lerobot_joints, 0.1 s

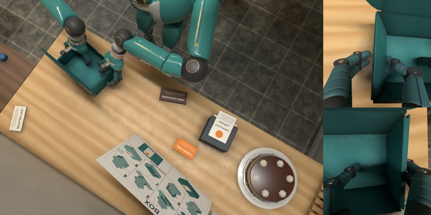R joints 76 42 -68 104 -116 96 -8, 464 -118 26, 20 -16 -97, -12 -98 14, 81, tips 0 -49 145, 12 49 146, -12 49 146. L joints 79 46 -80 119 -142 76 1, 478 53 34, 58 -12 -80, -13 -99 5, 34, tips 0 27 145, 12 -22 146, -12 -25 146. Torso joints 481. Base. Camera 636 466 1105, -17 -13 -98, -57 82 -1
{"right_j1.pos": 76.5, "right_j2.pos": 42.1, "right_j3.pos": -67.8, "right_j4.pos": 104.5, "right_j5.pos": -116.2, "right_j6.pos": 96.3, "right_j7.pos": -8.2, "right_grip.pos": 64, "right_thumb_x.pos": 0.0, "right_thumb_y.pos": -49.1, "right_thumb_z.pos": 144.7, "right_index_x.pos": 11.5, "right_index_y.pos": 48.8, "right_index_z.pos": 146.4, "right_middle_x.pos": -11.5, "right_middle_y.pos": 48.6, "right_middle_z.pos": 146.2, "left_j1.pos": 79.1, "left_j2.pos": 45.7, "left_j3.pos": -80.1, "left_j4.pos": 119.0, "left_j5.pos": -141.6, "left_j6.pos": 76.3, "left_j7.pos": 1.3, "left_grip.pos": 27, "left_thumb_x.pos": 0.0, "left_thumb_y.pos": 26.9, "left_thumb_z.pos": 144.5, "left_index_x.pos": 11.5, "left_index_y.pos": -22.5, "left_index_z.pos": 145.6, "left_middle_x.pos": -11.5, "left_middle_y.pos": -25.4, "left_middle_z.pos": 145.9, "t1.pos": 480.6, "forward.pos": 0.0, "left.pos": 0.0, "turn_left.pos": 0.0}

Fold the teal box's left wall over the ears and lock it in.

{"right_j1.pos": 76.8, "right_j2.pos": 40.4, "right_j3.pos": -69.5, "right_j4.pos": 102.6, "right_j5.pos": -117.1, "right_j6.pos": 97.2, "right_j7.pos": -7.9, "right_grip.pos": 75, "right_thumb_x.pos": 0.0, "right_thumb_y.pos": -62.4, "right_thumb_z.pos": 144.5, "right_index_x.pos": 11.5, "right_index_y.pos": 49.0, "right_index_z.pos": 146.4, "right_middle_x.pos": -11.5, "right_middle_y.pos": 48.9, "right_middle_z.pos": 146.2, "left_j1.pos": 79.3, "left_j2.pos": 45.4, "left_j3.pos": -80.8, "left_j4.pos": 119.1, "left_j5.pos": -142.7, "left_j6.pos": 77.6, "left_j7.pos": 1.3, "left_grip.pos": 13, "left_thumb_x.pos": 0.0, "left_thumb_y.pos": 19.3, "left_thumb_z.pos": 143.0, "left_index_x.pos": 11.5, "left_index_y.pos": -19.0, "left_index_z.pos": 145.1, "left_middle_x.pos": -11.5, "left_middle_y.pos": -22.0, "left_middle_z.pos": 145.4, "t1.pos": 479.5, "forward.pos": 0.0, "left.pos": 0.0, "turn_left.pos": 0.0}
